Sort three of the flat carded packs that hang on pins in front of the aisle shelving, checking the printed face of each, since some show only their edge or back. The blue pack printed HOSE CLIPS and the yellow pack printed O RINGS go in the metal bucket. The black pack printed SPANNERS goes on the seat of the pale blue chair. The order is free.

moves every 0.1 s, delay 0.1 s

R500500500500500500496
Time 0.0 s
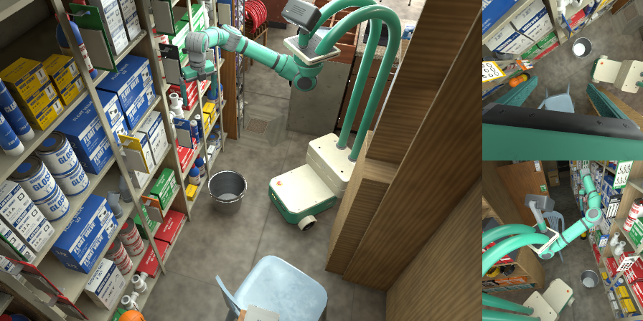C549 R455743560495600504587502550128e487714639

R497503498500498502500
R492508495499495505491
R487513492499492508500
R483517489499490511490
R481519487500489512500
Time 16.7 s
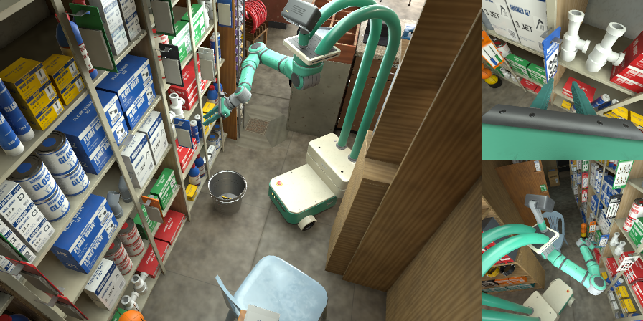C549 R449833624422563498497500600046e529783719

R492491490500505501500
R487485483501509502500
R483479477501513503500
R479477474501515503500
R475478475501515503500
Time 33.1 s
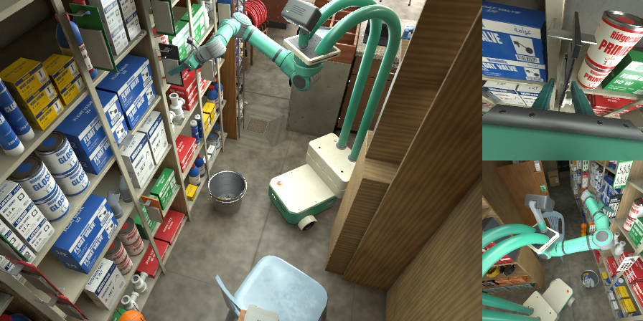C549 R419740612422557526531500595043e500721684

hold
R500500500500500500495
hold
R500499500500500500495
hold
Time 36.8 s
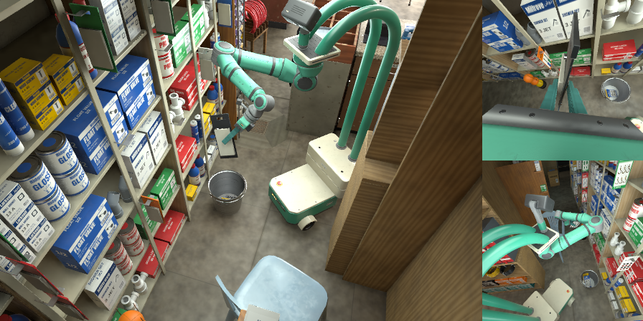C549 R482800546436577491535539585023e479735638

R522534463492500498500e497513461
R523535464492499498500e496528461
R523536465492499498500e498532462
R523536465492499498500
R523536465492499499500
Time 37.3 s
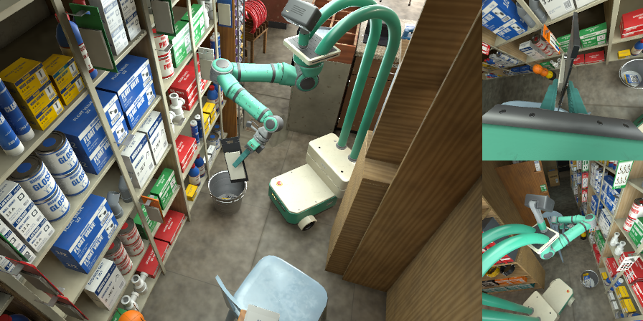C549 R494820526438576480537550578023e477745615

R524536466492500499500
R524537467492499499500
R523537468492499499500e508534471
R523537468491499498500e510533473
R524538468491498498500e511534475
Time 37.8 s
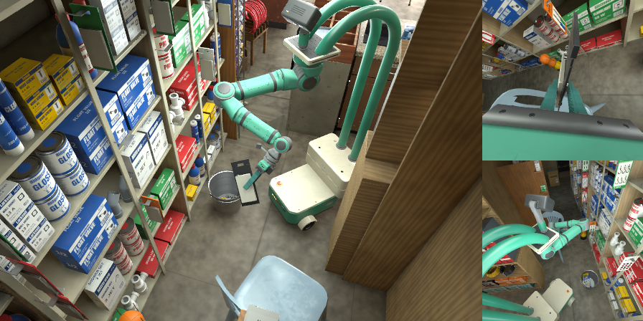C549 R507841507440573468537561570023e480765595

R523539469491498498500e513535477
R523539469491498498500
R523539470491498498500e516543485
R522539470491497498500e517544488
R522539470491497498500
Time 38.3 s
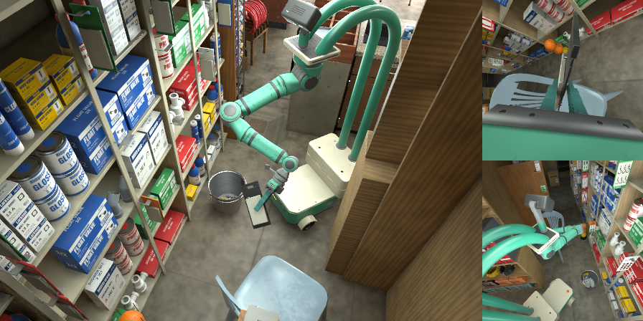C549 R520863489444569455537570560023e488786583

R522540470491496498500
R521540470491496497500
R521541470491496497500e519530491
R520541470490495496500e520528492
R520541470491495496500e520529494
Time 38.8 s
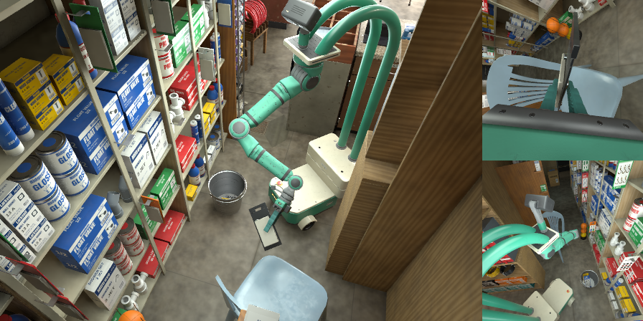C549 R532886472450562440537578550023e499806576

R519541470491494495500e521529495
R519541470491494495500e522527496
R519541471492493494500e523526497
R519541470492492494500e524525496
R518541470493491493500e525524496
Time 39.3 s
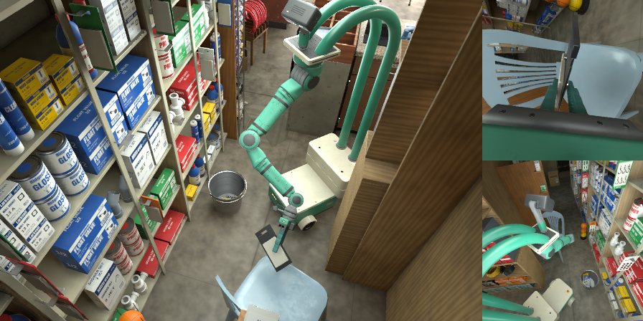C549 R542907457461556427539582542023e512821572

R518542470495491491500e527523495
R518542470496490490500e530521493
R518540471496489491500e533520492
R514532477497491492500e531517493
R509523484499494494500
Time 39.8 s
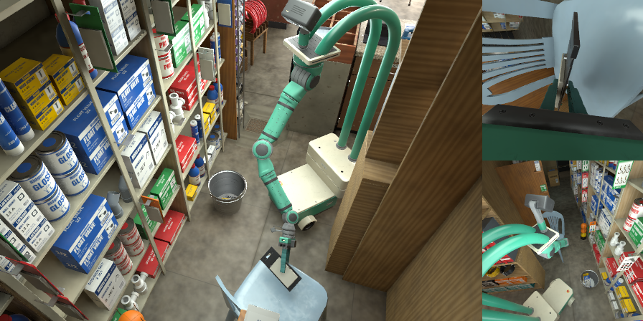C549 R554933439486552416545579541023e529834568

R503512492500497497500
R500503497500499499500
R498499499
hold
R499501500
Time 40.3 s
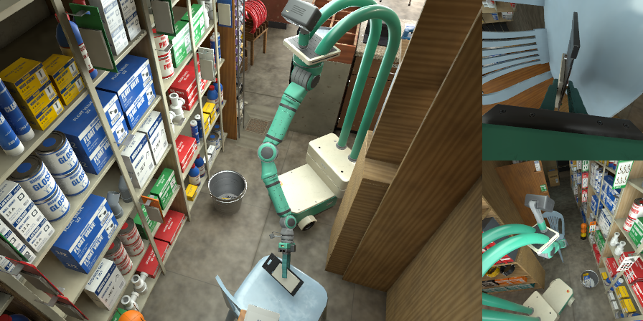C549 R556938436492552415546577543023e536838566

R500511499
R500522499
R500526500
R499523501
R499519501
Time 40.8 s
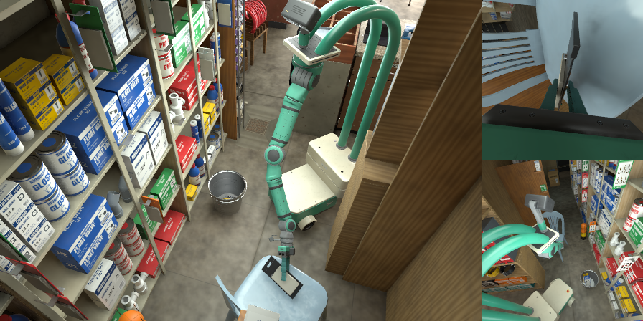C549 R556947436492552415546577543023e546842565

R500516501500500500518
R500509500
R500503500
hold
hold
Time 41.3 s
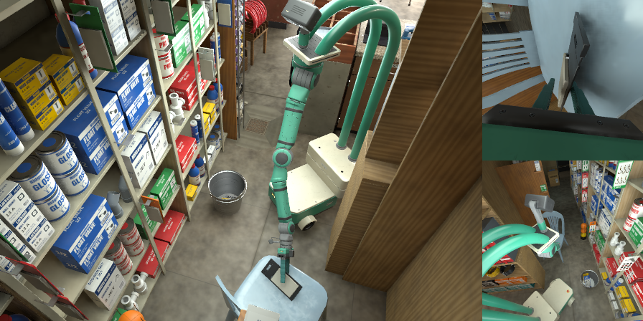C549 R556952436492552415546577543041e556844563

hold
R500500511502500500500e478500510
R501499523504500499500
R502499531505500499500
R504498534506500500500
R504496538505500500500
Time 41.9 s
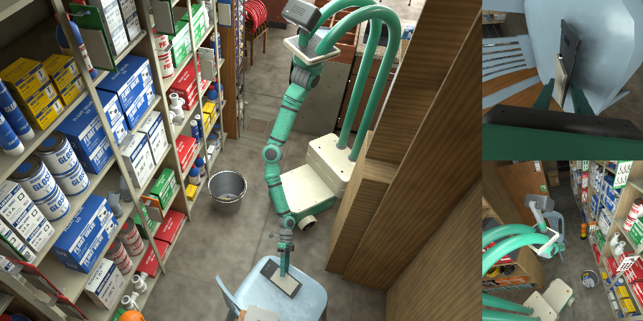C549 R556952447492557418547574547041e543845570

R503491540504500499500e461491524
R503476534e457483519
R502460525501499500540
R502453523501499500540
R503451525501500500540e462473513
